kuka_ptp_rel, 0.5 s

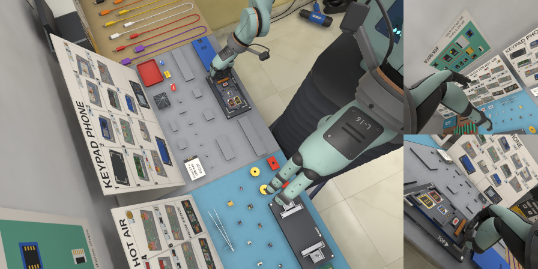R joints -33 50 -9 135 24 -72 78, 241 -359 28, 0 0 -100, 94 -34 0, 0, tips 15 31 91, 16 44 92, 5 36 62. L joints 126 38 -87 90 120 -95 108, 471 -28 463, 0 0 -100, -100 0 0, 81, tips 13 10 103, 18 -89 104, 3 -90 105. Torso joints 354. Base. Camera 614 -52 799, -23 -25 -94, -71 70 -1

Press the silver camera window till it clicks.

R: PTP_REL {A1 0.36, A2 -0.69, A3 -1.01, A4 -2.01, A5 -1.64, A6 1.95, A7 -0.62}
R: SET_thumb({thumb_x 0.8, thumb_y 4.1, thumb_z -3.2})
R: SET_index({index_x 0.9, index_y -4.9, index_z -3.8})
R: SET_middle({middle_x 0.0, middle_y 0.0, middle_z -2.1})
L: PTP_REL {A1 -0.05, A2 -0.23, A3 0.00, A4 -0.35, A5 0.01, A6 -0.03, A7 -0.14}
